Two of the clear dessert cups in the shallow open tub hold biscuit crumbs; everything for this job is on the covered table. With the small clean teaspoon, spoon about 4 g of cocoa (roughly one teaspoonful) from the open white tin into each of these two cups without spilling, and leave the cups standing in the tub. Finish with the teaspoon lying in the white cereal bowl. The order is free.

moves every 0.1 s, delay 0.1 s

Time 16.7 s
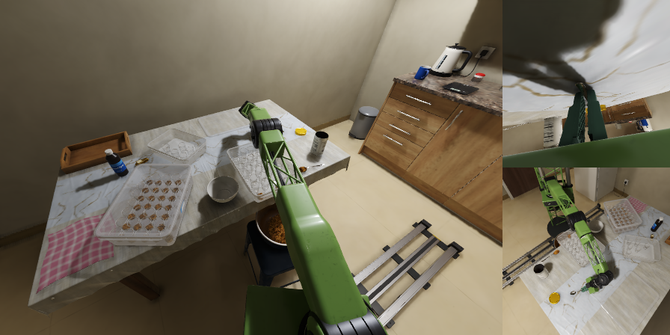C543 R537688536569572502498500600007e517614425

R500500500
R500495500
R500487500
R500474499
R502466498500500501500
R506466493500499503500
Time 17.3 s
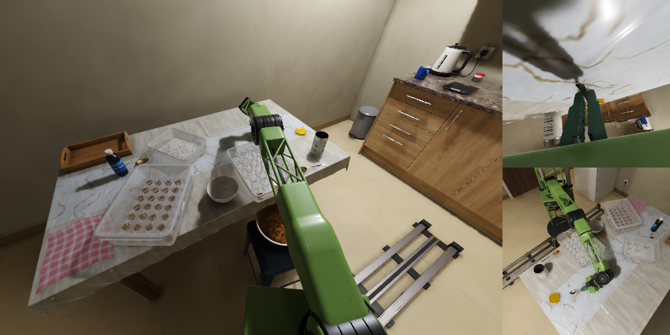C543 R538681535569572502498500600007e517609425

R510472488499497506500
R512473484499496508500
R515475481499496510500
R518476478499495511500
R521475475499494513500
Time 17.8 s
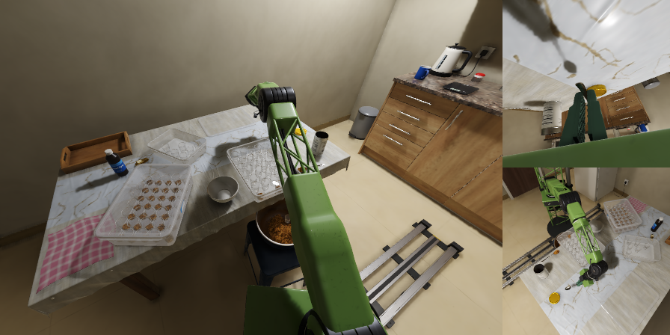C543 R544666527559581505491500600007e524578419

R524473472498494514500
R526472471498494514500
R526472472497493514500
R527472472496493514500
R528472472496494514500
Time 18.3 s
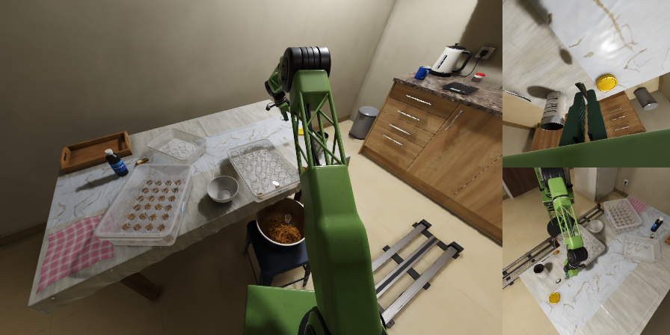C543 R558651512536593508478500598007e540544405

R529474472496493515500
R531477472496493515500
R533481471495493515500
R534483471494492515500
R535486471493492515500
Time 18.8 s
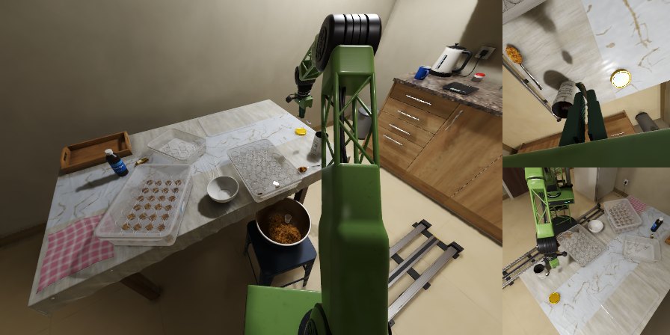C543 R577637495506600503464500593007e564523390

R536490472493492515500
R535493474493492514500
R533494476493493513500
R525495482494495510500
R516497488496496507500
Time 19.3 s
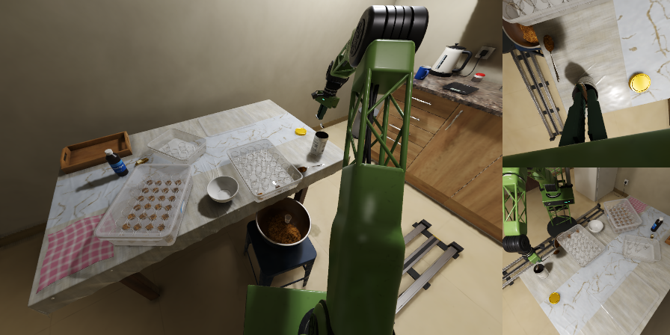C543 R593633482483598491453500588007e580521386

R507499494
R503500498499499501500
R501500500
hold
hold
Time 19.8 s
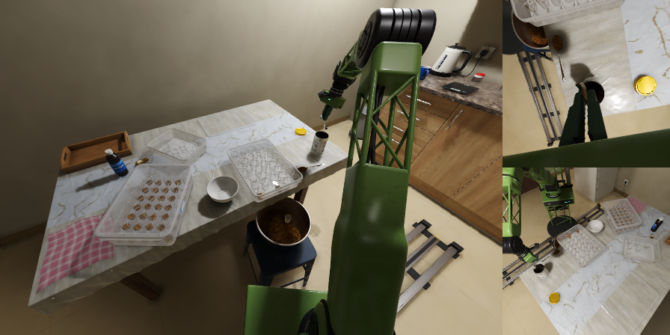C543 R597632480479597488450500586007e584522386

hold
R500504500498500503500
R499510500496500507500
R499518500494500511500
R499522500493500514500
R499526500491500516500
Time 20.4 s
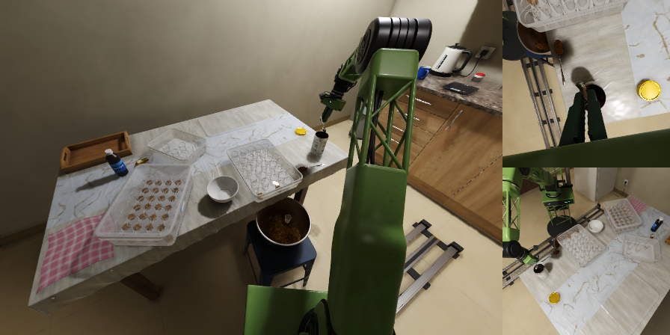C543 R596636480470594483450500586007e588528390

R499528500491500516500
R500531500493501514500
R500534500494501511500
R500534500495500508500
R500531500497500506500
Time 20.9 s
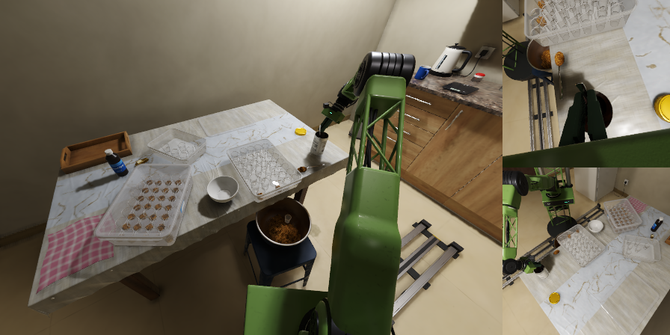C543 R596653480447580470451500587007e598549401

R501523500498500504500
R501516500499500503500
R501511501500500500500
R502509501501500498500
R502506502503500494500
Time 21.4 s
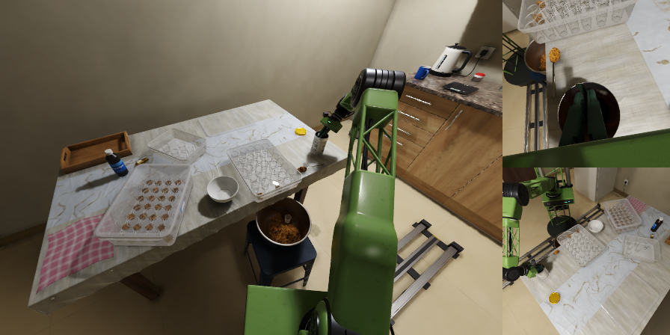C543 R597664480442575467450499587007e602559406

R504504502505500491500
R504503502506500490500
R505503503506500490500
R506504503506500489500
R506504503506500489500
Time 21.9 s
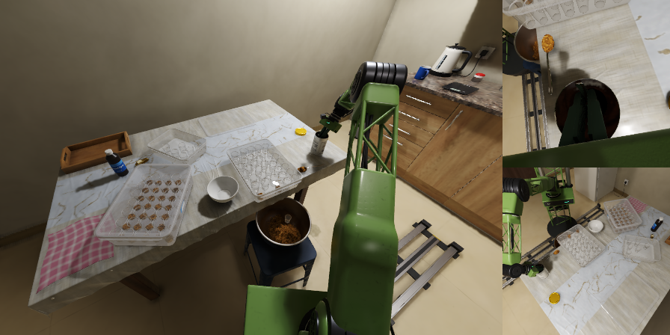C543 R598667481453585474450499587007e598553403

R504501503505500490500
R501496501505500491500
R497486499506500490500
R495478497506500489500
R493479496507500487500
